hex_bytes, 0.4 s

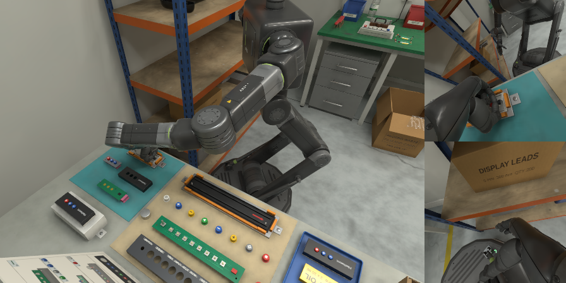R 114 994 1188, -29 66 -69, -50 51 70, 96, tips 15 -12 123, 21 106 124, 4 106 125, -13 107 122, -28 104 102. L -229 685 650, 0 100 0, -36 0 -93, 0, tips 18 -39 106, 20 -50 106, 7 -43 72, -10 -40 64, -21 -39 58. Base. Camera 1502, -1 68 73, 100 1 0

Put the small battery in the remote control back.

7FC8047FF8008008000008008008008008008008008008008008008008008008007FC7FD776800800800FFF8008008008008008008017FF7E28018007ED8018007F0800800800
